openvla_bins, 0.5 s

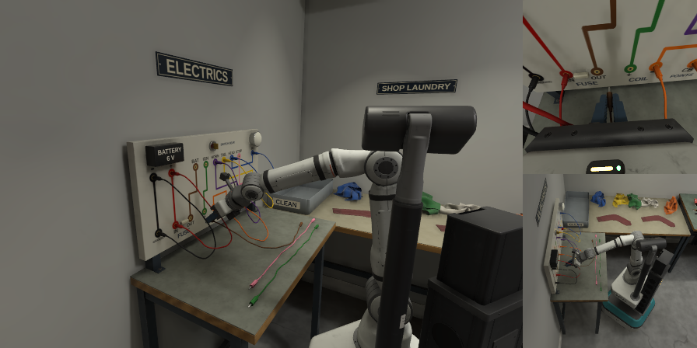R -176 156 935, -68 52 52, 49 -20 85, 10. Base. Camera 492, 0 -97 -23

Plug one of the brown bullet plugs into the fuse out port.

107 138 120 128 128 128 1 128 128 128
